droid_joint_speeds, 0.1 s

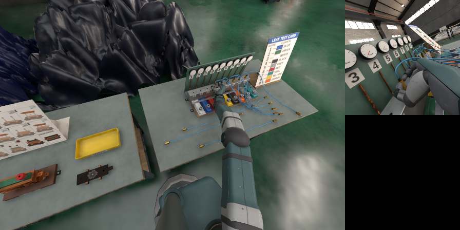R joints -57 83 46 -30 72, 501 753 893, -7 95 -31, 98 12 15, 2, tips 21 34 107, 19 58 107, 6 45 62. Torso joints 631. Base. Head 70 60. Camera -38 235 1566, 17 47 -87, 94 -34 0

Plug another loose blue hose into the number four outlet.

[0.00, 0.06, -0.03, -0.10, -0.05, 1.00, 0.000, 0.000, 0.000, 0.000, 0.000, 0.000, 0.000, 0.000, 0.000, 0.000, 0.000, 0.000, 0.00, 0.00, 0.00]
